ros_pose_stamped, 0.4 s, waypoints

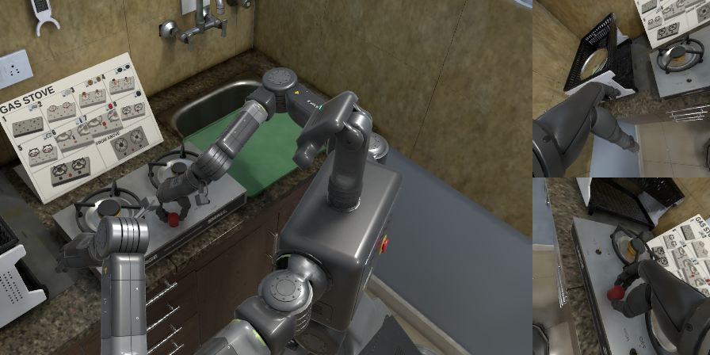R 441 -6 918, 1 3 -100, 91 42 2, 22, tips 15 26 124, 25 65 125, 6 62 125, -10 43 56, -22 42 51. L 395 310 1111, 0 0 -100, -100 0 0, 96, tips 15 12 123, 21 -106 124, 4 -106 125, -13 -107 122, -28 -104 102. Base. Camera -129 724 2039, 27 -63 -72, -89 -45 6
right_pose: {position: {x: 0.4407, y: -0.0061, z: 0.9181}, orientation: {x: -0.537, y: -0.844, z: -0.016, w: 0.004}}
right_gripper: {position: 0.0222}
right_thumb: {thumb_x: 0.0151, thumb_y: 0.0263, thumb_z: 0.1243}
right_index: {index_x: 0.0250, index_y: 0.0645, index_z: 0.1253}
right_middle: {middle_x: 0.0060, middle_y: 0.0623, middle_z: 0.1249}
right_ring: {ring_x: -0.0102, ring_y: 0.0432, ring_z: 0.0558}
right_little: {little_x: -0.0218, little_y: 0.0421, little_z: 0.0512}
left_pose: {position: {x: 0.3951, y: 0.3095, z: 1.1107}, orientation: {x: 0.707, y: -0.707, z: 0.000, w: 0.001}}
left_gripper: {position: 0.0960}
left_thumb: {thumb_x: 0.0151, thumb_y: 0.0120, thumb_z: 0.1231}
left_index: {index_x: 0.0211, index_y: -0.1057, index_z: 0.1242}
left_middle: {middle_x: 0.0040, middle_y: -0.1062, middle_z: 0.1253}
left_ring: {ring_x: -0.0125, ring_y: -0.1069, ring_z: 0.1215}
left_little: {little_x: -0.0281, little_y: -0.1044, little_z: 0.1022}
base: {forward: 0.0000, left: 0.0000, turn_left: 0.000}

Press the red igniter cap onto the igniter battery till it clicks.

right_pose: {position: {x: 0.4400, y: -0.0065, z: 0.9268}, orientation: {x: -0.534, y: -0.845, z: -0.016, w: 0.004}}
right_gripper: {position: 0.0319}
right_thumb: {thumb_x: 0.0149, thumb_y: 0.0200, thumb_z: 0.1245}
right_index: {index_x: 0.0251, index_y: 0.0715, index_z: 0.1254}
right_middle: {middle_x: 0.0059, middle_y: 0.0705, middle_z: 0.1250}
right_ring: {ring_x: -0.0102, ring_y: 0.0424, ring_z: 0.0576}
right_little: {little_x: -0.0211, little_y: 0.0413, little_z: 0.0518}
left_pose: {position: {x: 0.3948, y: 0.3096, z: 1.1106}, orientation: {x: 0.707, y: -0.707, z: 0.000, w: 0.001}}
base: {forward: 0.0000, left: -0.0001, turn_left: 0.000}
